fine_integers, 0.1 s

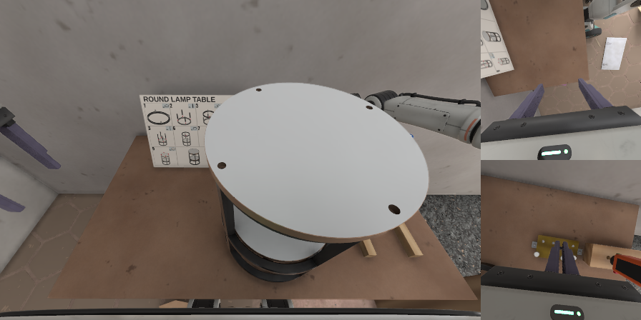R 643 -373 722, 28 0 -96, 2 -100 0, 8. L 348 420 931, 0 0 -100, -100 4 0, 90. Base. Head 0 50. Camera 147 0 1244, 64 0 -77, 0 -100 0
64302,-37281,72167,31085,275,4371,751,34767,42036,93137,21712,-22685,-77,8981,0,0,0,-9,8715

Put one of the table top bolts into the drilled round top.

63540,-35281,77315,31117,281,4327,0,34751,42042,93143,21714,-22686,-75,8981,-8,0,1,-3,8716
